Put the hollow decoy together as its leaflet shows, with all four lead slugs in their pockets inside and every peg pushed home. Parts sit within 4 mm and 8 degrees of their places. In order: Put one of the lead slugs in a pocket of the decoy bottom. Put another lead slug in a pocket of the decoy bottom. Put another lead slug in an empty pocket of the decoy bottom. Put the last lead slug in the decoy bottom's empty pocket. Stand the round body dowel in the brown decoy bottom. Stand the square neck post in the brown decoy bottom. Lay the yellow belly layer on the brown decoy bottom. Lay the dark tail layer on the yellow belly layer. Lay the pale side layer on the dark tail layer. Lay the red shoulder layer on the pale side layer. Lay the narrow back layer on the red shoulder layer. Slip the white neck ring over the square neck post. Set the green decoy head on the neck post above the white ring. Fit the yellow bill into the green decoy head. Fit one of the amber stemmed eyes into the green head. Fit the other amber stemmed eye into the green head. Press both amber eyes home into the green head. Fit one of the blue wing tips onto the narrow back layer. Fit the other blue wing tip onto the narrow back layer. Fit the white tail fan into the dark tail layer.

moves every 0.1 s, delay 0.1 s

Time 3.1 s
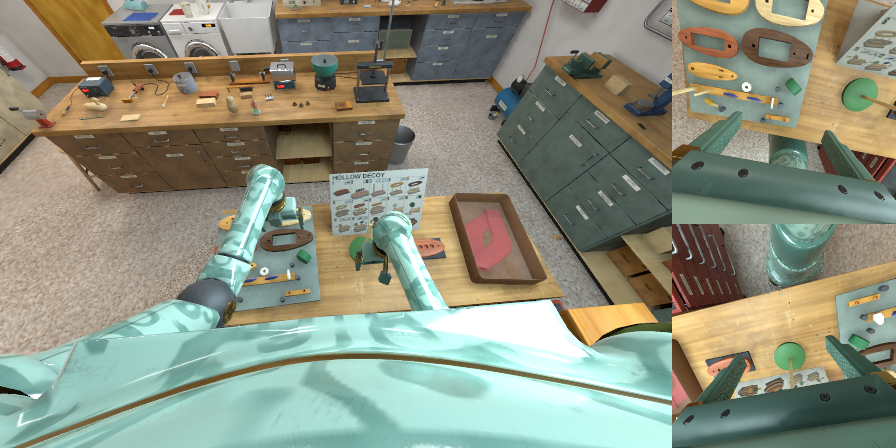C558 R532663311499600500400499492110e557614243 L459656341500600500600500508110e444603270 E495559

hold
R501501498 L498499497
R503503496 L494498492500500500489
R507506491498501499500 L486496483500502500500
R511510485497502498500 L477493472500504500489
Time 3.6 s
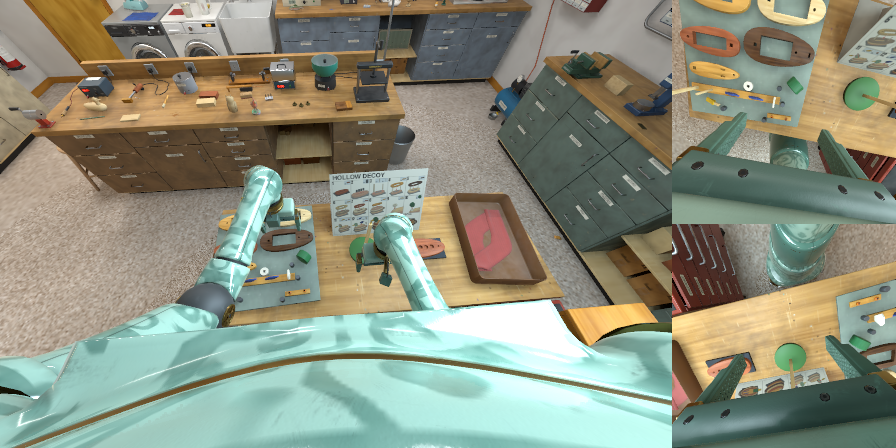C558 R533664310499600500400499492110e557614242 L457656339500600500600500507099e444604268 E495559

R516514479497503497500 L468491462500506500500
R520517474496503497500 L462490455500508500489
R524519469495503496500 L458489451499509500500
R526519466495503496500 L457489449499509501489
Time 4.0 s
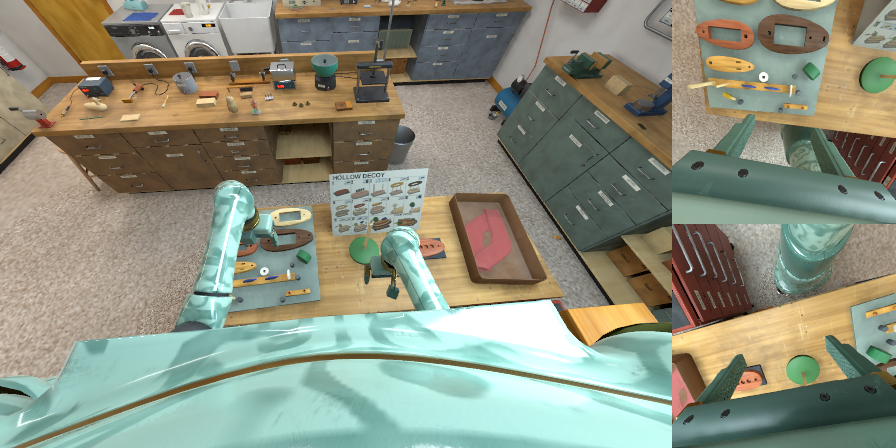C558 R540671301503600494400503496110e561614237 L443652323501600501600499497077e439610253 E495559

R527518465495503496500 L456489449499509501500e481506455
R527517464494503495500 L456488449499509500489e478502456
R527516463494503495500 L456488449499509500500e478499456
R527514463495503495500 L456489449499509501489e474494454
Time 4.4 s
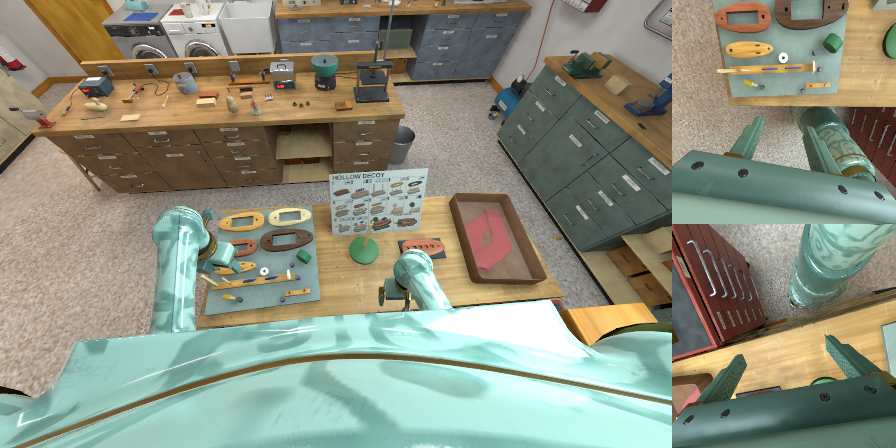C558 R551679286510598486400510501110e568612227 L425647301501600501599499484055e430613234 E495559

R528512463495502495500 L455489448499509501500e454484448
R528511463495502495500 L456488448499509500489e439471444
R528509462495502495500 L457488449499510500500e453468446
R527507462495502495500 L457488451499510500500e479472451
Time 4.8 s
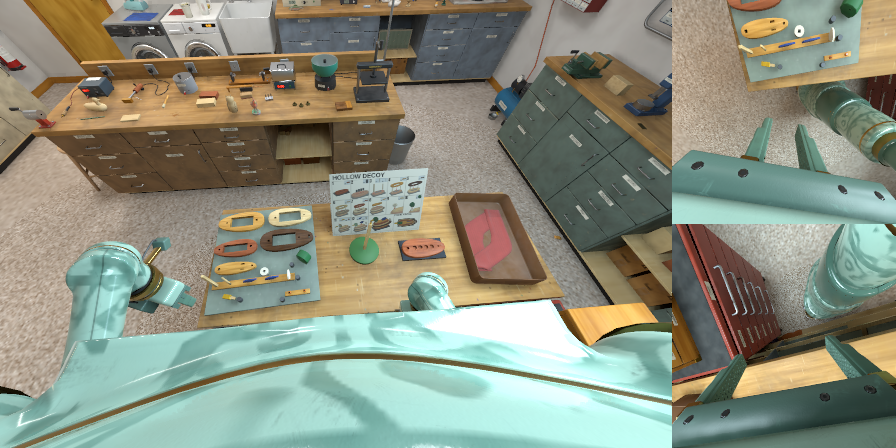C558 R564684270516596478402517503110e575609217 L406642279500600501596500471033e413606211 E495559

R529506462495501495500 L458489451499509500500e496477455
R530505463495501495500 L460489452499508500500e503479460
R527503465495501495500 L460489452499508500500e507482465
R523501469496501496500 L459489452500509500500e509484470
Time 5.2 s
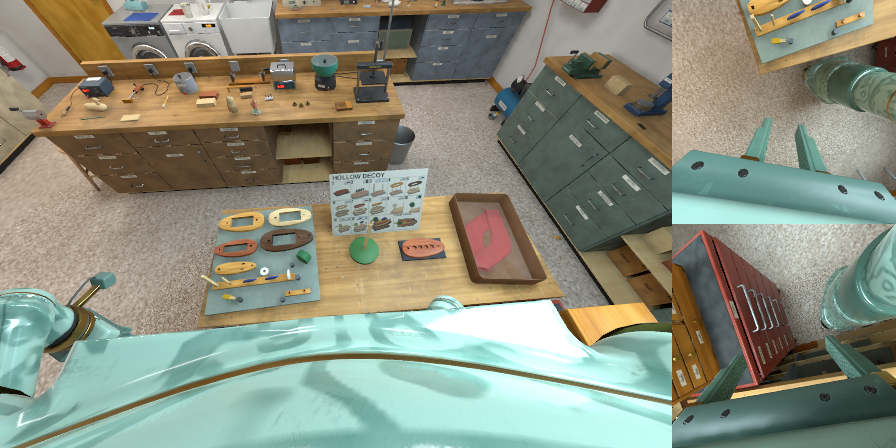C558 R576687254522593471403525504110e581604208 L388637259501600500591500459033e408596192 E495559

R518499475497500497500 L459490453500508501500e509485475
R515499480498500497500 L462491456499507501500e508488481
R512499485498500497500 L468494462499506500500e507492488
R509499489498500498500 L475497471e505496493
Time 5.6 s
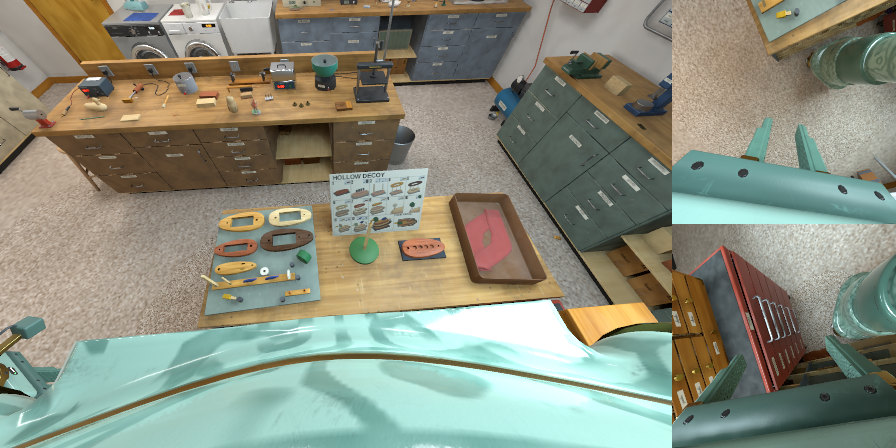C558 R584687243527591467404529503110e586600203 L372633239500600500585500448033e412589181 E495559

R506499492 L483501480499501501500
R504500495 L489504488
R502500497 L495504494
L498503498500500500500
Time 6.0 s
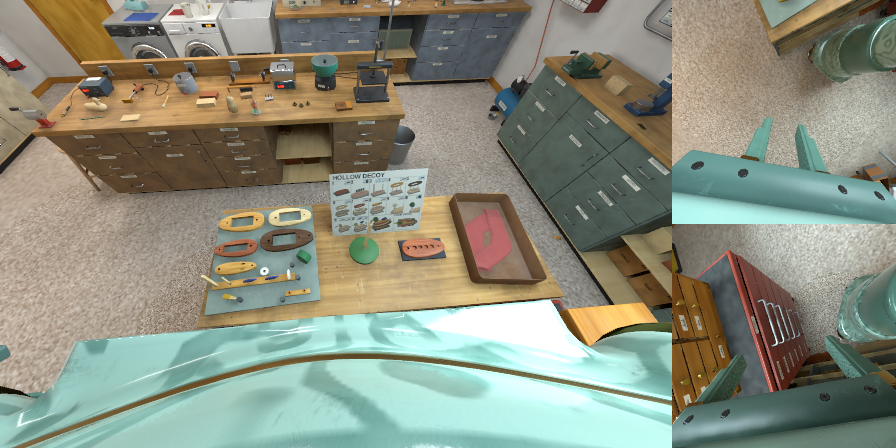C558 R586687240528590466405531503110e588598201 L365633231500600500584500446033e414589179 E495559

hold
L500500500
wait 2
B500499499
L500500500 B500496490
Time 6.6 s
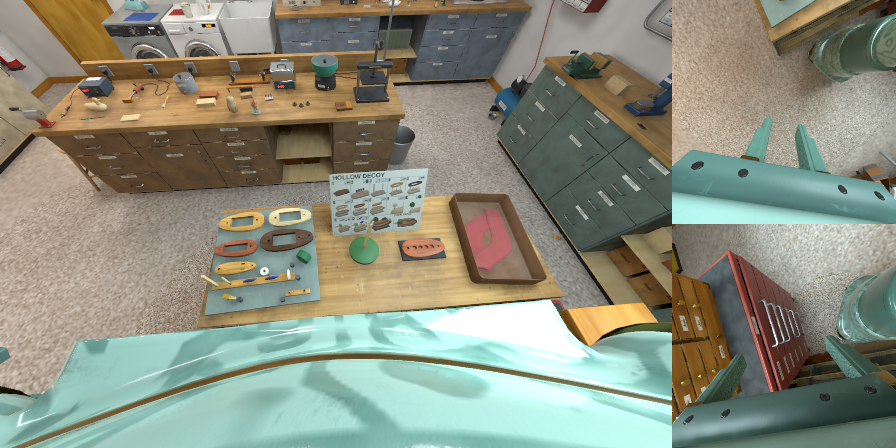C558 R586687240528590466405531503110e588598201 L365634231500600500584500446033e414589179 E495559

R501500500 B499491476
B498485460
R502500500499500500500 B497480447
B496476437
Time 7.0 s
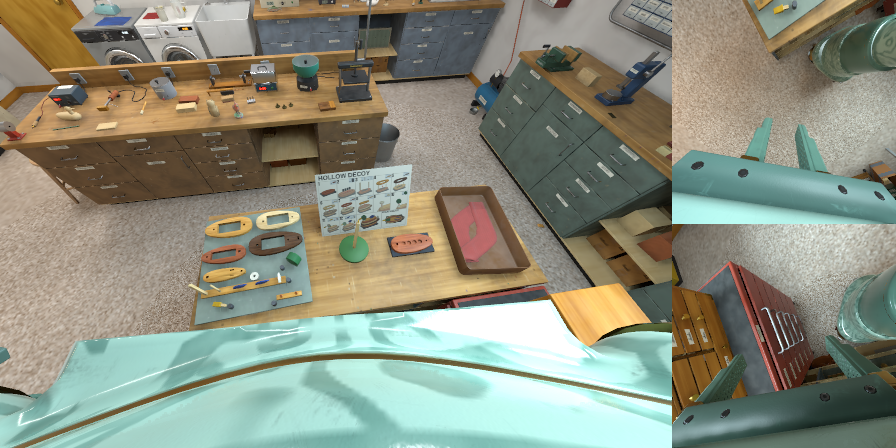C558 R586687240528590466405531503110e588598202 L365634231500600500584500446033e415589178 E495559

R501501500500500500500 B495473431
B495472429
B496474432
R500499500 B496477439
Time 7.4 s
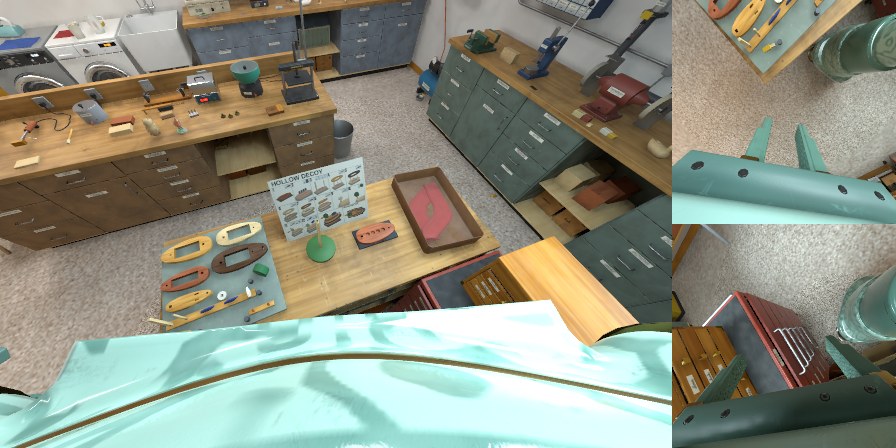C558 R586687240528589465405531502110e587598203 L365634231500600500584500446033e414589177 E495559

B497481449
B498486463
B499492479
B500496490
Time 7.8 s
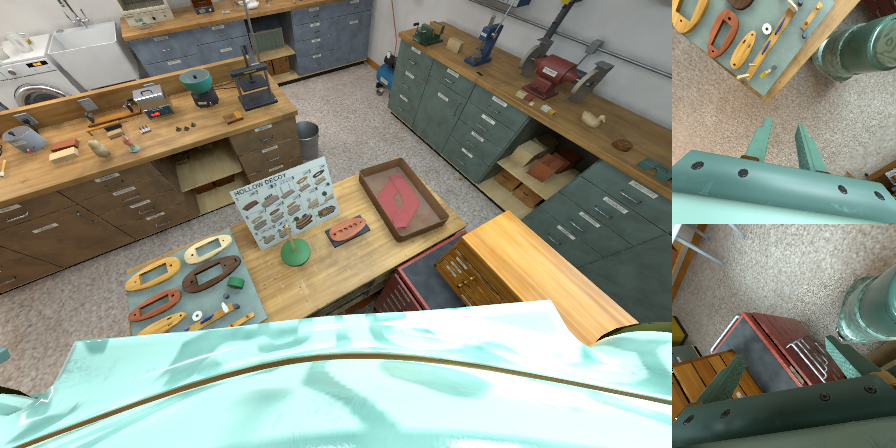C558 R586687240528590465405531502110e587598201 L365634231500600500584500446033e414589179 E495559

B502495486
B504490472
B506484456
B508480444
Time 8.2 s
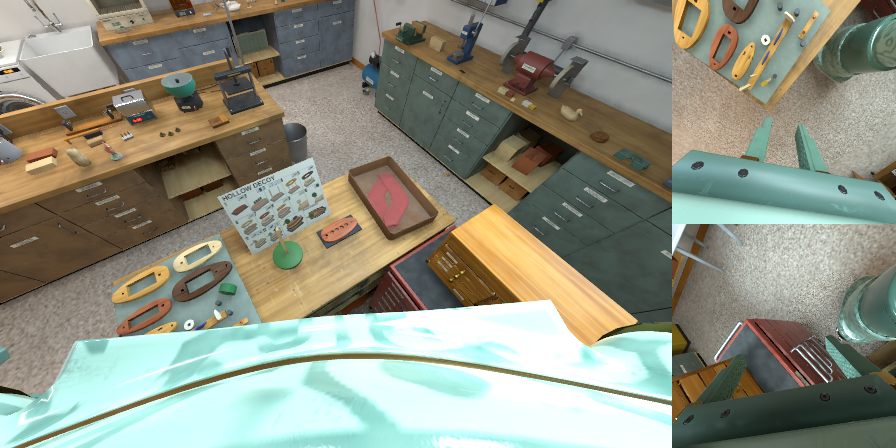C558 R586687240528589465405531502110e589598202 L365634231500600500584500446033e416589178 E495559

B509476435
B509475430
B508475429
B508476434
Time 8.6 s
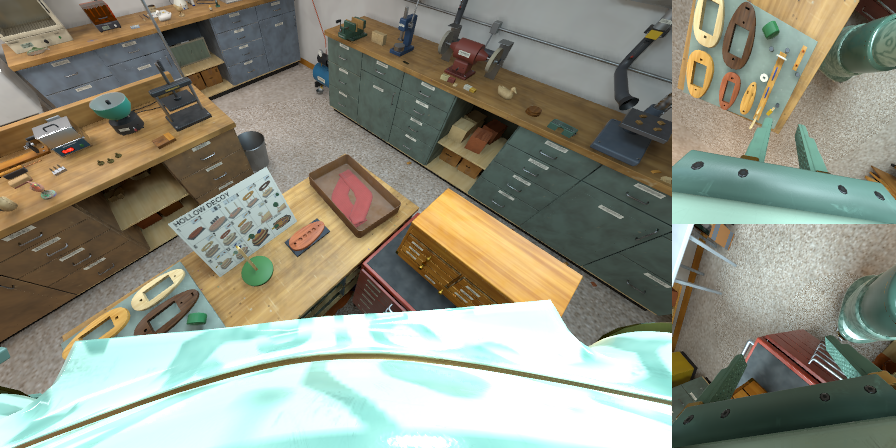C558 R586687240528589465405531502110e587598202 L365634231500600500584500446033e414589176 E495559

B508479442
B506483453
B504488467
B502494484
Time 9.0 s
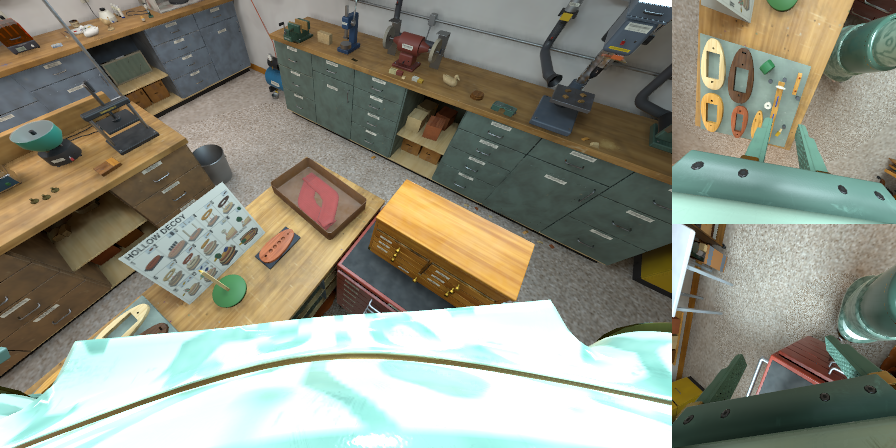C558 R586687240528589465405531502110e587598200 L365634231500600500584500446033e414589179 E495559

hold
hold
hold
hold
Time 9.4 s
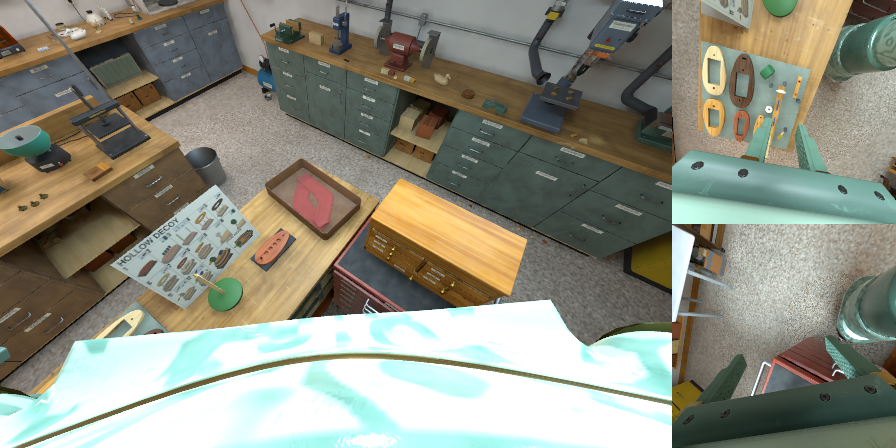C558 R586687240528589465405531502110e588598201 L365634231500600500584500446033e415589180 E495559

hold
hold
hold
hold
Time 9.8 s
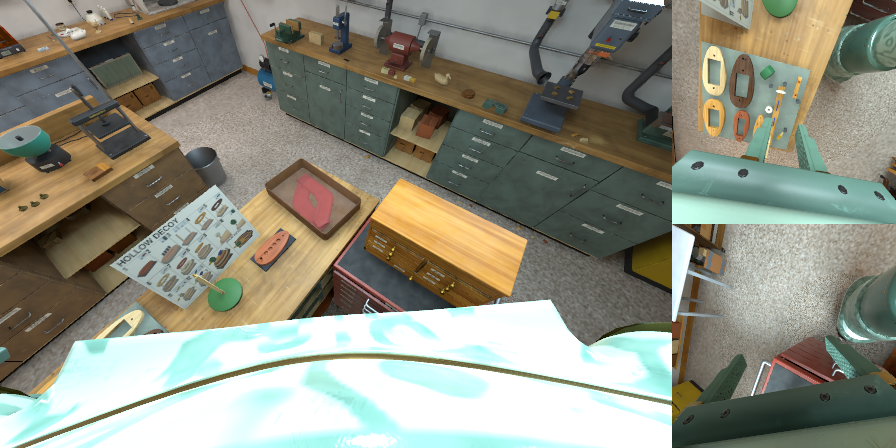C558 R586687240528589465405531502110e587598201 L365634231500600500584500446033e414589179 E495559

hold
R500502500e497503499 L500502500e496496495
R501506500e494507498 L501506501e492493491
R500510500e493512497 L500510500e490494489
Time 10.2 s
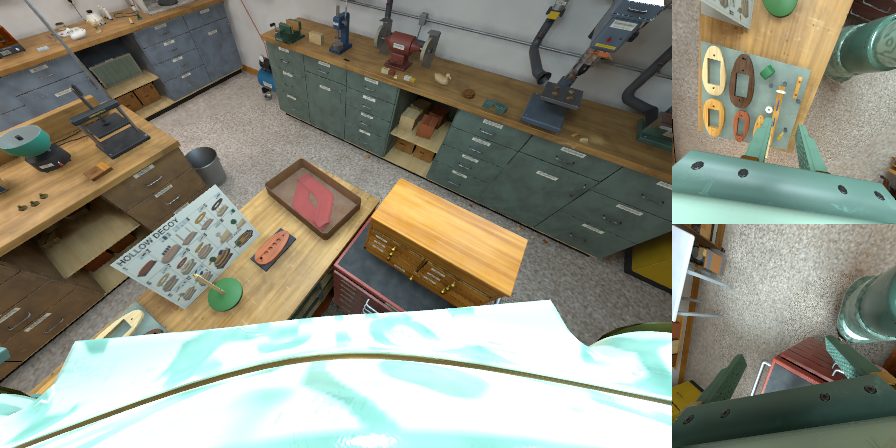C558 R586687240528589465405531502110e587598201 L365634231500600500584500446033e414588178 E495559

R500514500e493516498 L499513500e490498490
R500517500e493519498 L500518500e491502491
R500521500e493521498 L500521500e492505493
R500524500e493523500 L501524500e493508494
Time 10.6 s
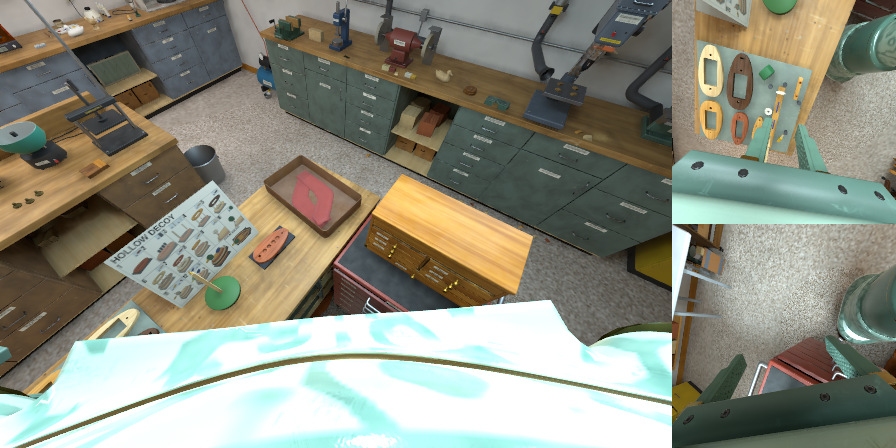C558 R586687240528589465405531503110e584598200 L365635231500600500584500446033e410580174 E495559

R500526500e494523501 L500525500e494510496
R500523500e495522500 L500522500e495511497
R500520501e495521499 L500520500e495512497
R500519501e496521498 L500519501e495512497
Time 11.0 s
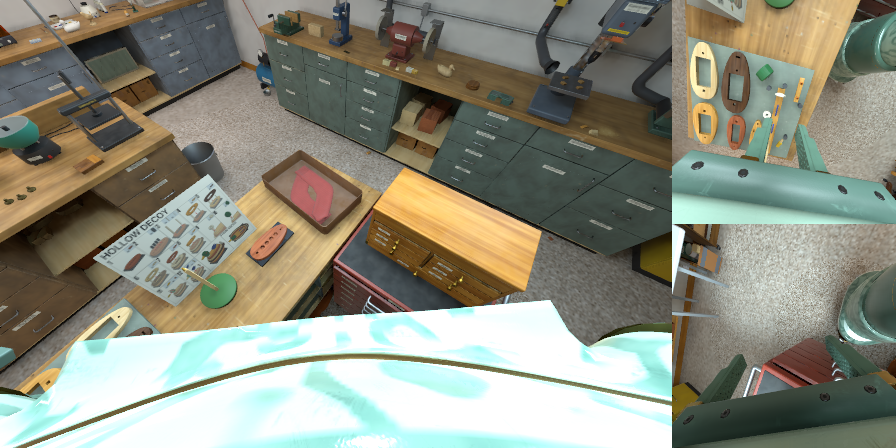C558 R586689240528589465405531502110e582600199 L365636231500600500584500446033e407577172 E495559

R500520500e496521498 L500520500e495513497
R500521500e496521498 L501521500e496513498
R500521500e496521499 L500521500e496514498
R500520500e496521499 L500520500e496514498
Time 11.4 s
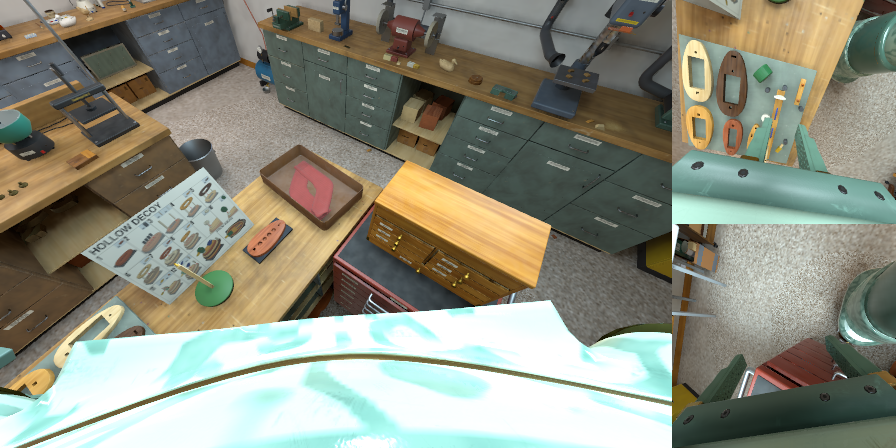C558 R586689240528589465405531502110e580599199 L365636231500600500584500446033e405572171 E495559

R500521500e496521499 L500521500e496514498
R500520500e496521499 L500520500e496514499
R500519500e496521499 L500519500e496514499
R500521500e496521499 L500520501e497515499
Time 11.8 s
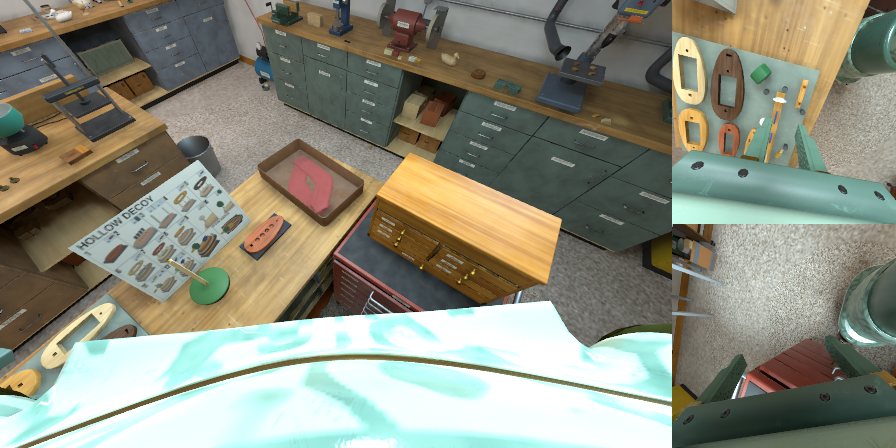C558 R586689239528589465405531502110e578599198 L365636230500600500584500446033e403569170 E495559

R500521500e496521500 L500521500e497515499
R500520500e496521500 L500520500e497514499
R500521500e496521500 L500521500e497515499
R500521500e496521500 L501520500e498515500
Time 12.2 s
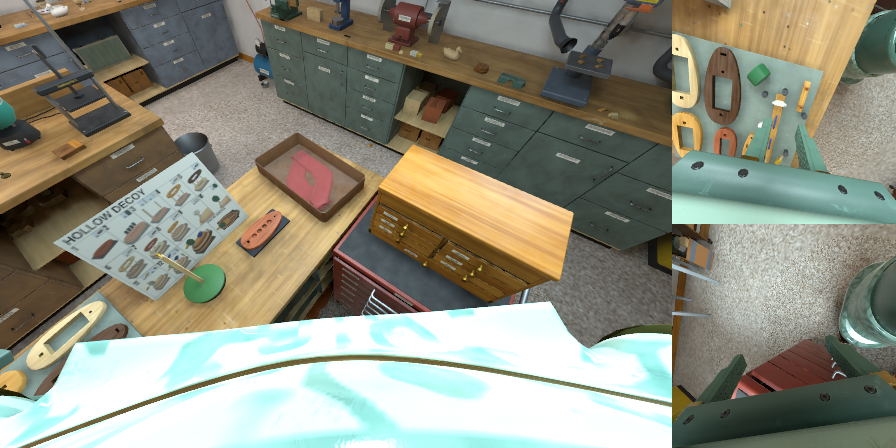C558 R586689239528589465405531502110e576599198 L365636230500600500584500446033e402566169 E495559

R500519500e496520499 L500519500e498515500
R500520500e496520500 L500520500e498516500
R500520500e497520500 L500520500e499517500
R500520501e496520500 L500520500e500519501
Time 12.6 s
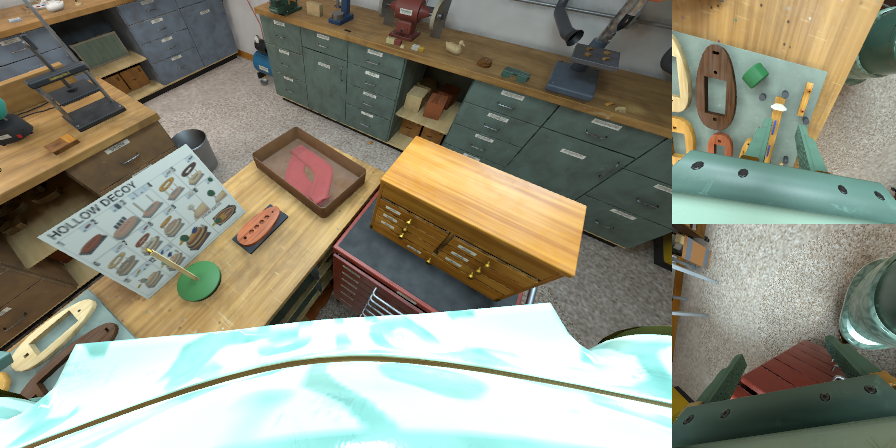C558 R586689238528589465405531503110e575599197 L365636229500600500584500446033e401564169 E495559

R500520500e496520500 L500520500e501520501
R500520500e496520500 L500520500e501520501
R501519500e496520500 L500519500e500519501
R501520500e495520500 L500520500e500519501
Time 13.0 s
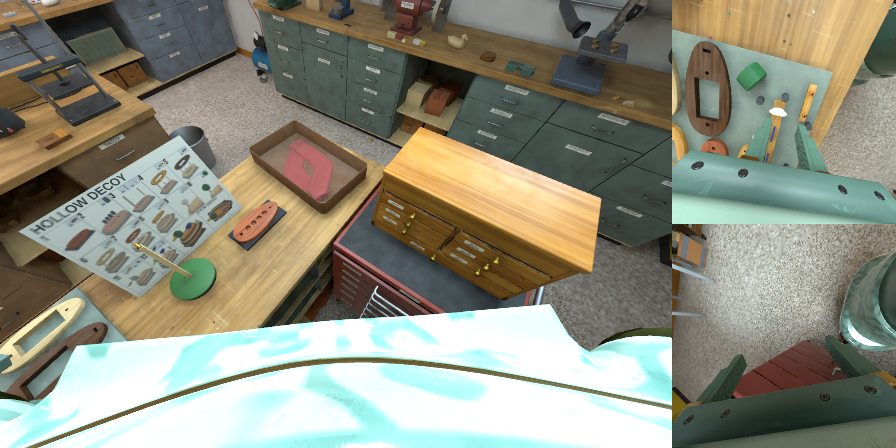C558 R586689237528589465405531503110e573599196 L365636228500600500584500446033e402564168 E495559

R500520500e495520500 L500520500e501519501
R499520500e495520500 L500520500e501520501
R500520500e494520500 L501520500e501520501
R500520500e493520500 L501520500e501519501
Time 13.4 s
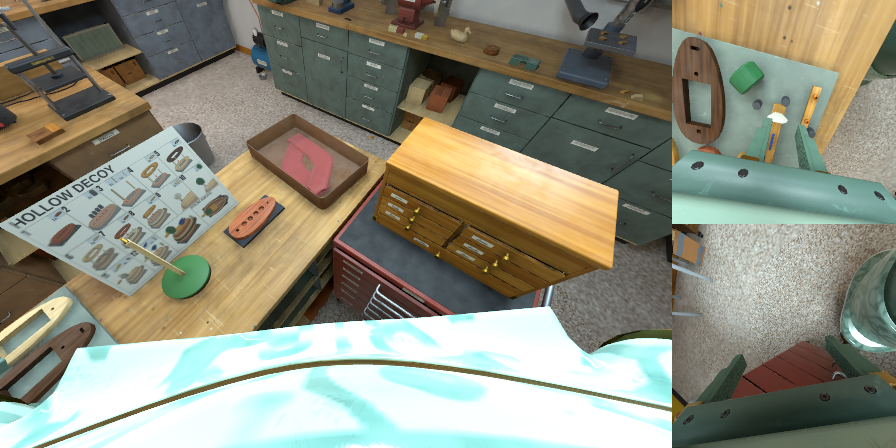C558 R586689236528589465405531502110e571598195 L365636227500600500584500446033e402563167 E495559

R500519500e492520500 L500518500e501518501
R500515501e492519499 L500515500e501516500
R500511501e492515498 L500511500e501512500
R500507500e492509499 L500507500
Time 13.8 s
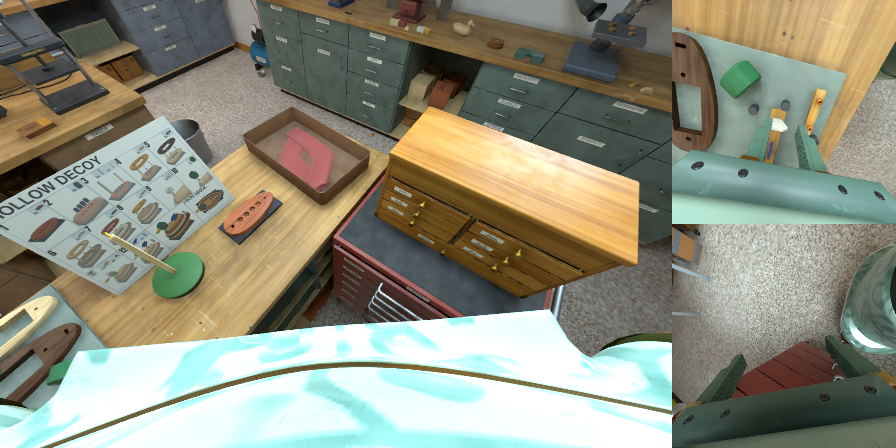C558 R586687235528589465405531502110e568598193 L365634225500600500584500446033e403562166 E495559

Re493503500
hold
R500501500
hold
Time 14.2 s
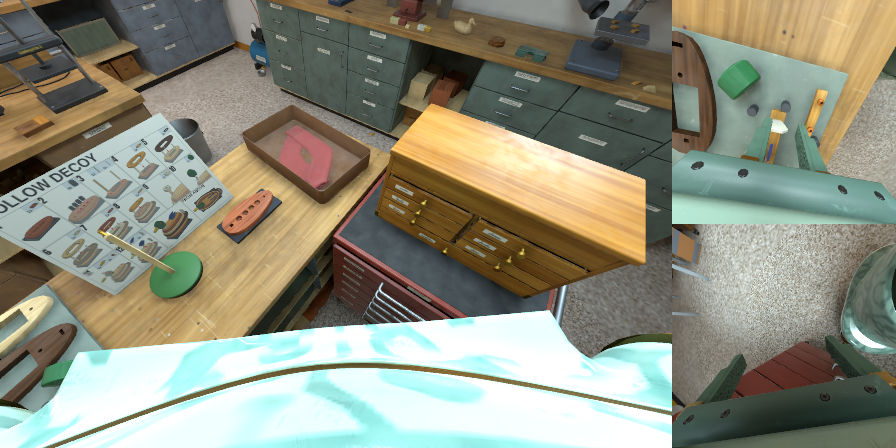C558 R586687234528589465405531503110e566599192 L365634225500600500584500446033e403562165 E495559

hold
E501500
E513498
E537495
E570490
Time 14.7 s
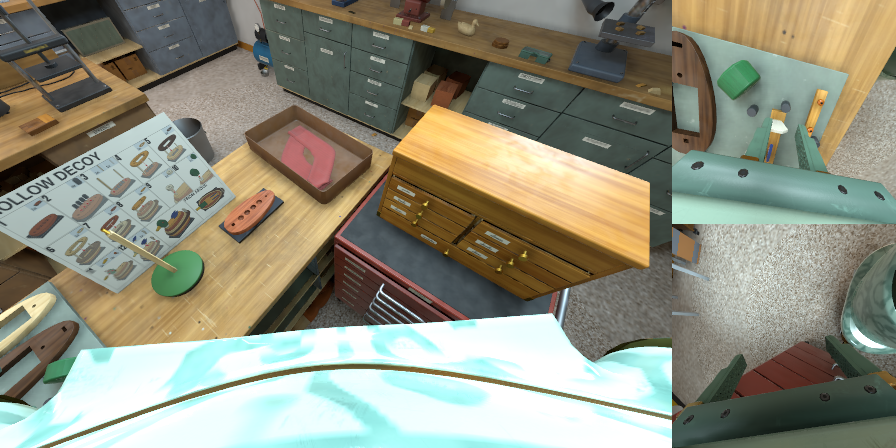C558 R586687232527589465405531505110e564599190 L365634229500600500583500444033e401562168 E497558

E602486
E628483
E646480
E653479
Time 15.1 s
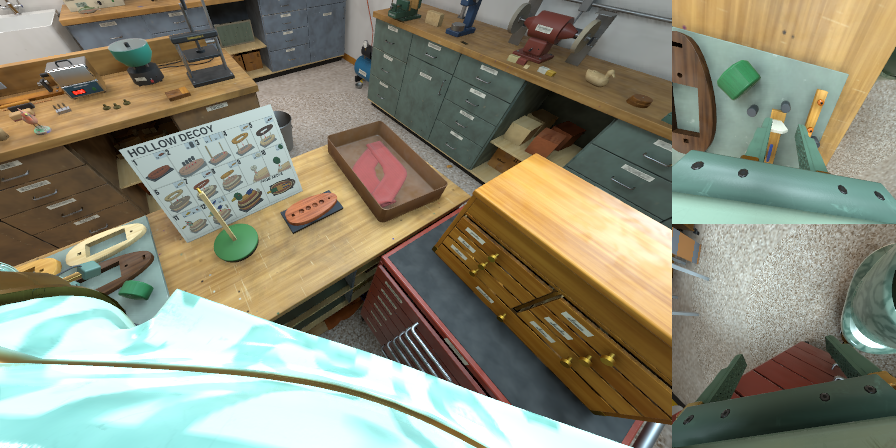C555 R578688195510589456416531544110e541600167 L376635285500600500552500415033e383563215 E522555

E649480
E634482
E609485
E577489
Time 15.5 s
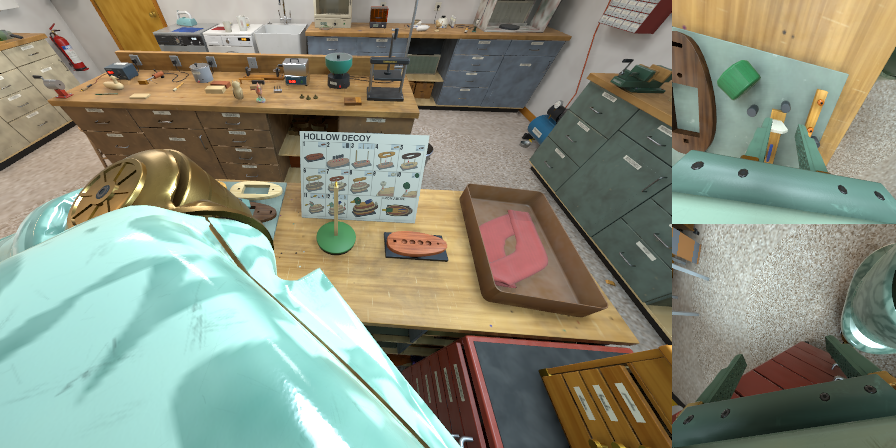C550 R543690155483589459458531585110e496602154 L431636347500600500492500400033e396565285 E557550

hold
hold
hold
hold
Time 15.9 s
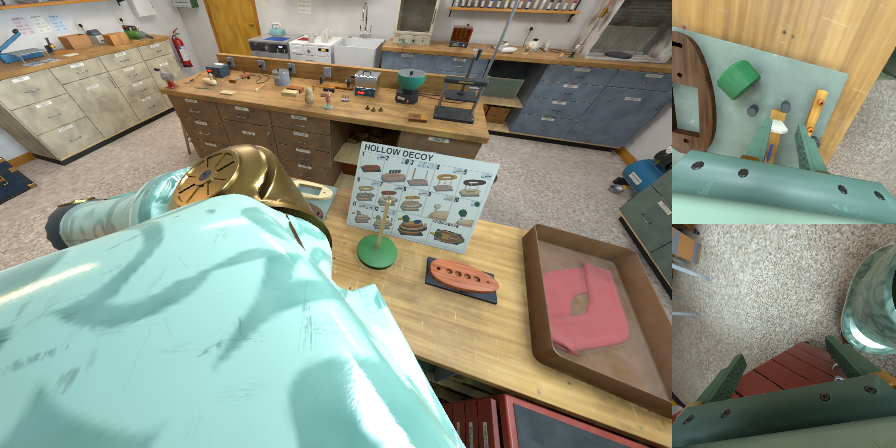C548 R527690148475589463476531592110e481602156 L456637358500600500472500404033e409566305 E569548

hold
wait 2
L500506498e502508496
L500512497500501500500e504516491
L499518497e508524488
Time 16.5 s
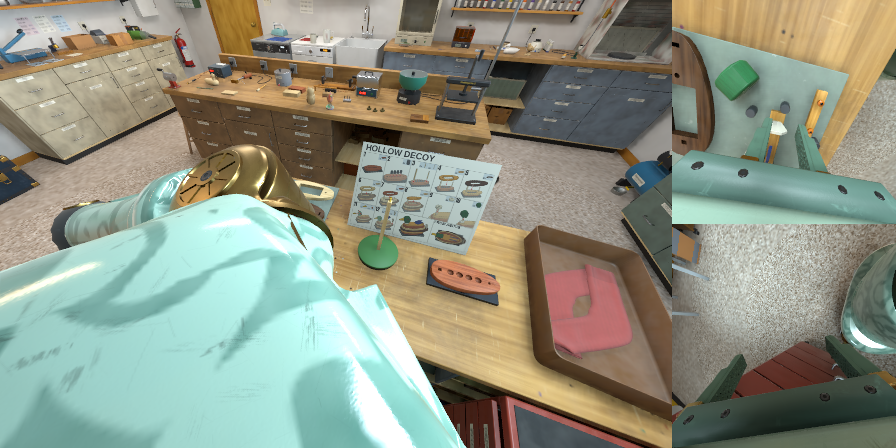C548 R526690148475589463476531592110e480602156 L456639357500600500472500404033e410567305 E569548

L499520498e511528487
L500517499e510524489
L500511500e508517493
L500506500e506512494
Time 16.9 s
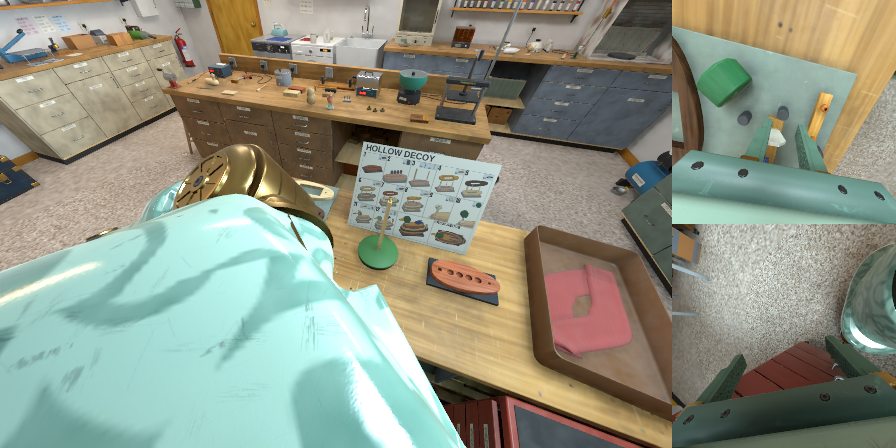C548 R526690148475589463476531592110e480602156 L456646357500600500471500404033e413577300 E569548

L500502500500501500500e505509495
Le503505497
L500500500
hold
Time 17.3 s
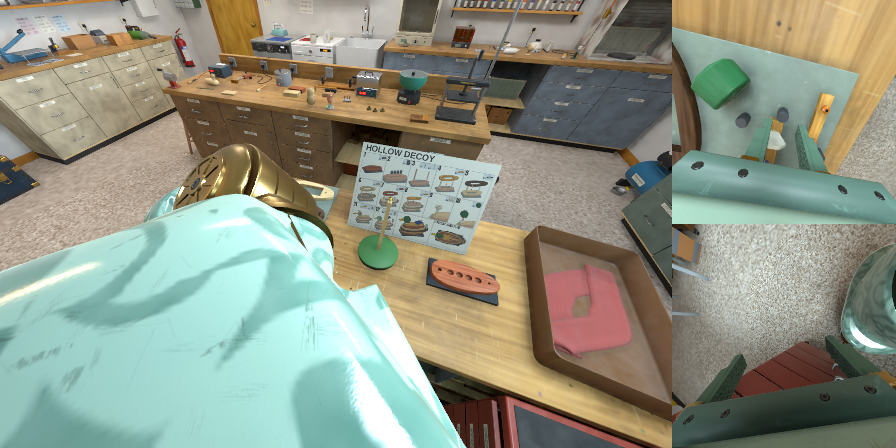C548 R526690148475589463476531592110e480602156 L456648357500600500470500405033e416581298 E569548

hold
hold
L503505500500499500500
L505511501
L504516501
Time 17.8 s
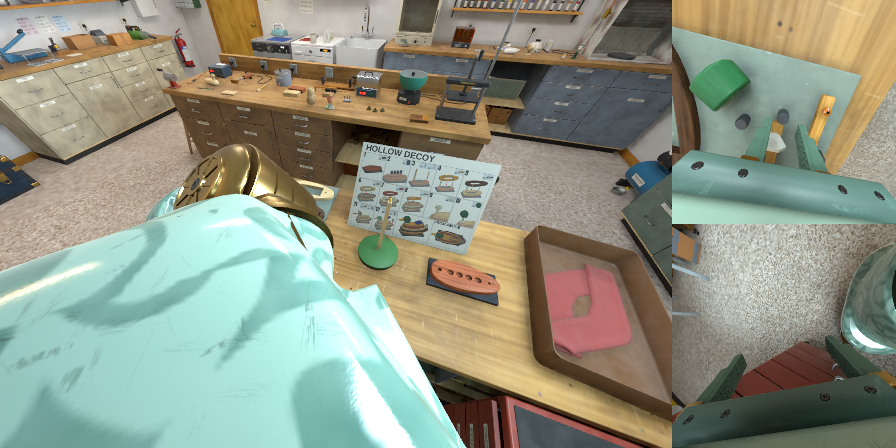C548 R527690148475589463476531592110e481602157 L457649357500600500471500404033e416582298 E569548

L502517500
L500513499
L500506500
L500502500
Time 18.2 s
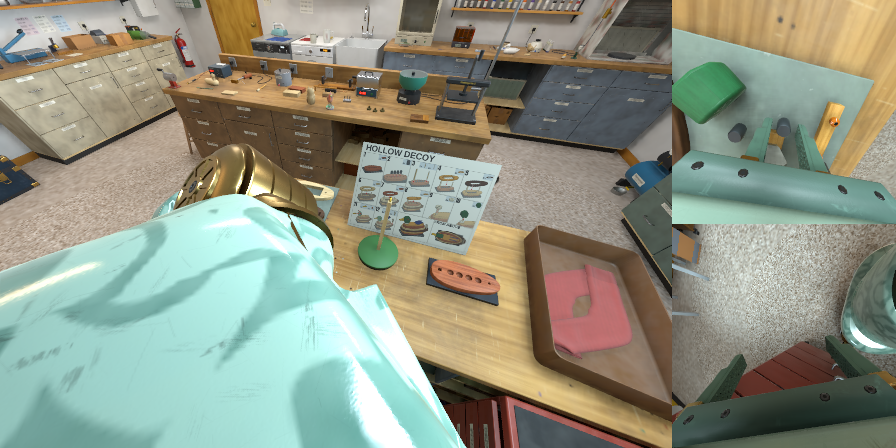C548 R527690148475589463476531592110e481602156 L458655357500600500471500404033e419585298 E569548

hold
hold
L500499500500500500467
hold
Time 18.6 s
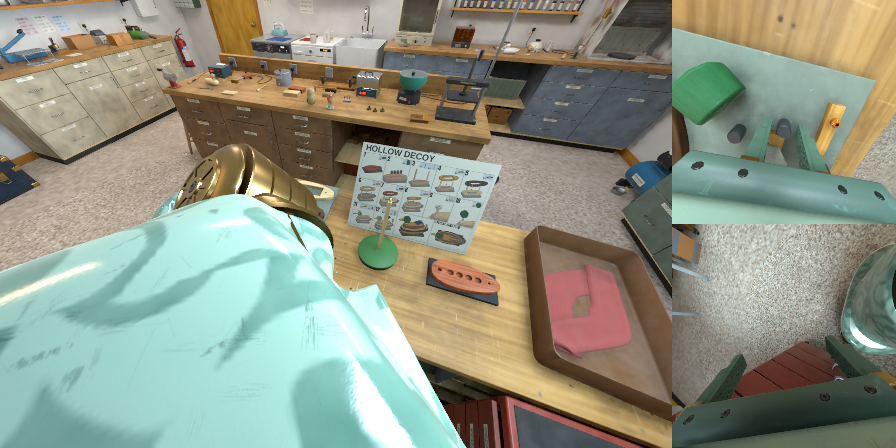C548 R526690148474589463476531592110e481602156 L458656357500600500471500404033e419586298 E569548

hold
L500500500
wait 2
L500492500
L502484499e496495501
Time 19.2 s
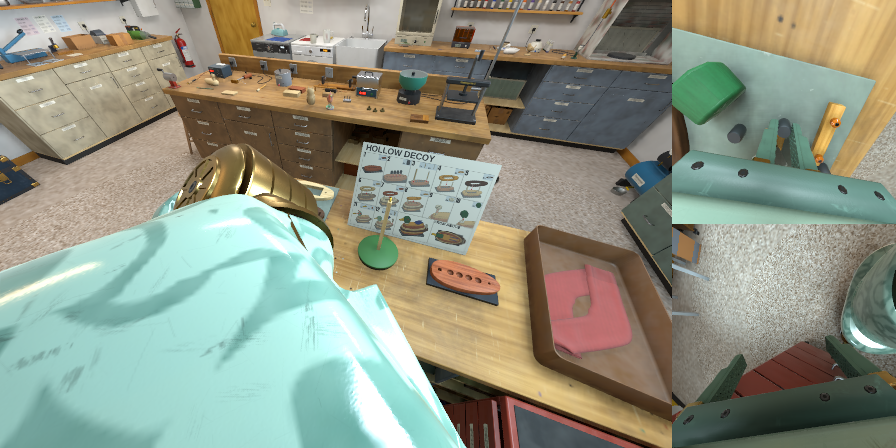C548 R526690148474589463476531592110e480602156 L458655357500600500471500404017e419586298 E569548

L513479494
L525479487e502502501
L540485479e510512501
L552493474e514516508
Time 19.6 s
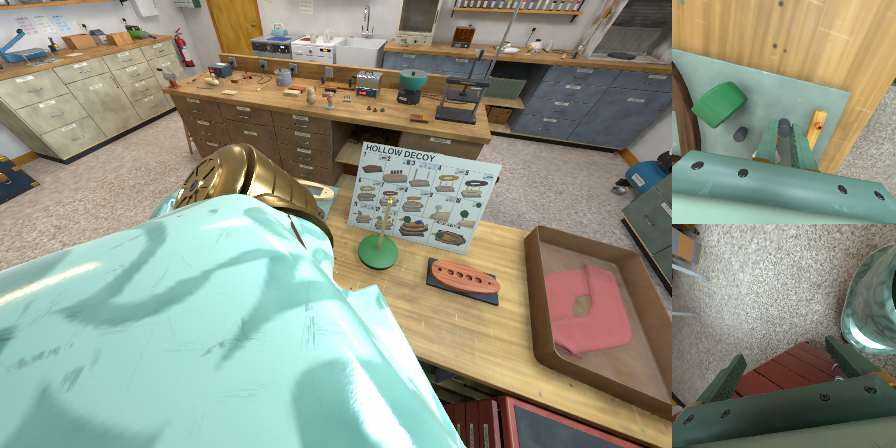C548 R526690148474589463476531592110e480602156 L465647353500600500471500404017e418584298 E569548

L559497472500501500500e516516518
L560499473e519514527
L560499475499501499500e524512535
L561499478499501499500e532514538
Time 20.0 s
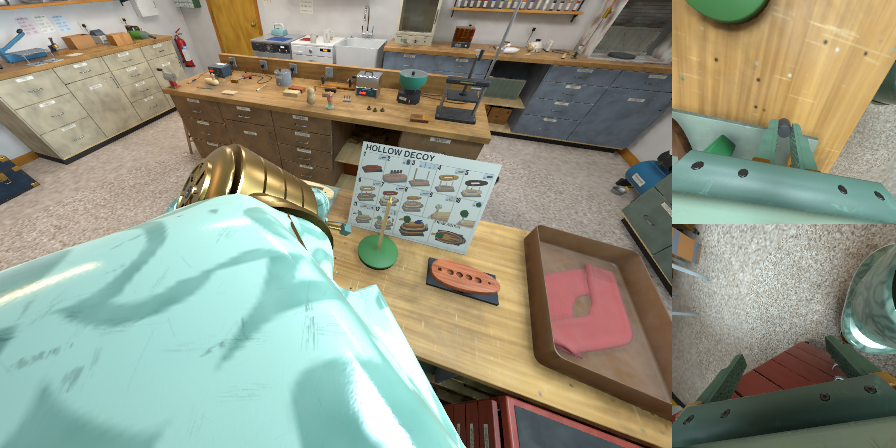C548 R526690148474589463476531592110e480602156 L489645342500600501470501405017e425591305 E569548

L562500481e542518537
L563500483e550520533
L563499486499501500500e556519528
L563499489e560518521
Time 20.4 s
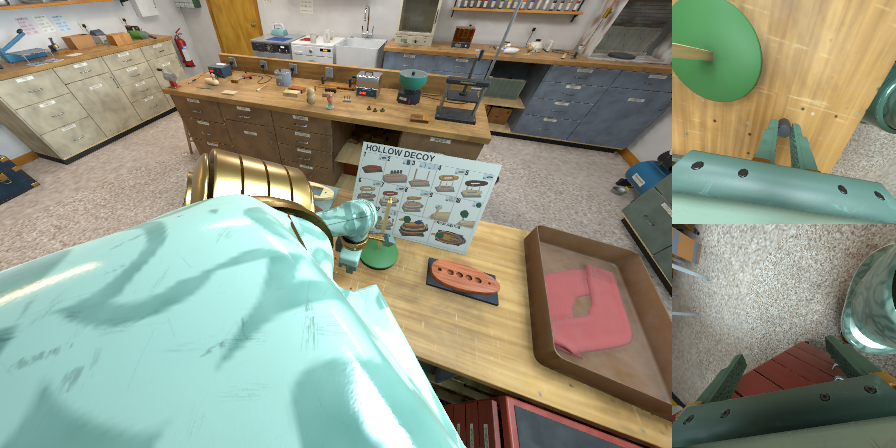C548 R526690148474589463476531592110e480602156 L516645334500600500469500405017e442598320 E569548

L564499492500501499500e563516514
L565499495e565513508
L566499498500501499500e567510502
L567499501e568505497
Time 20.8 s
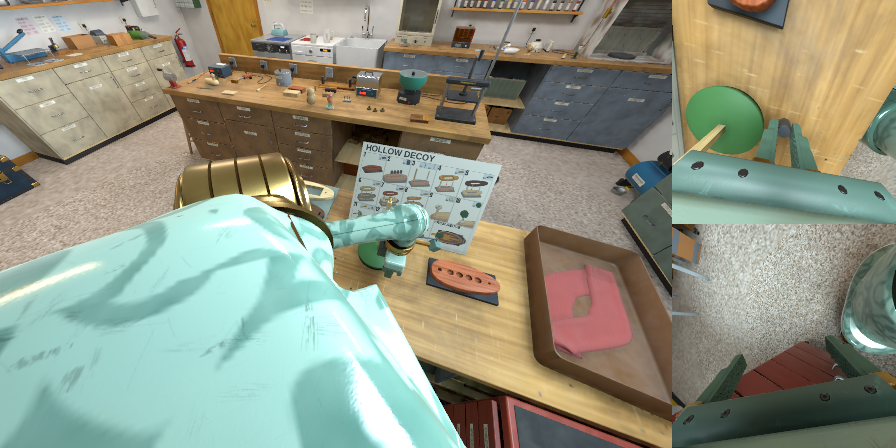C548 R526690148475589463476531592110e480602156 L543645331499600501468500405017e469605327 E569548

L567499503499501499500e567500494
L566499506e565494492
L561500507500501499500
L554500506
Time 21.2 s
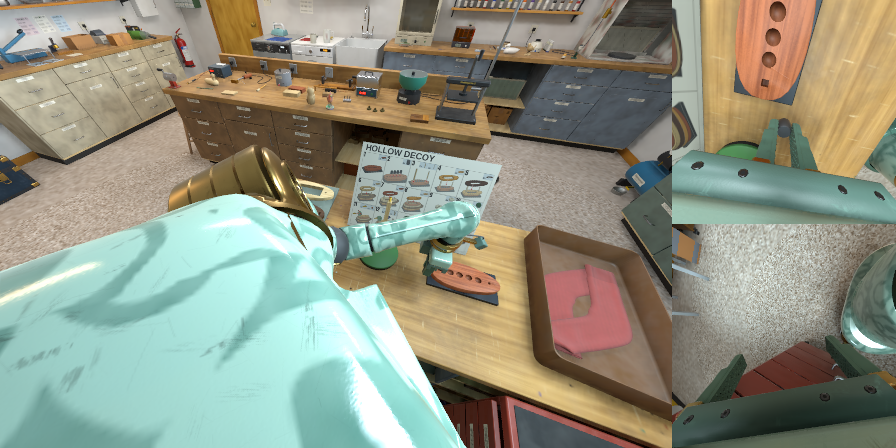C548 R526690148474589463476531592110e480602156 L571645333499600500467499406017e497605325 E569548

L542502505
L530503504
L518505503
L511505501
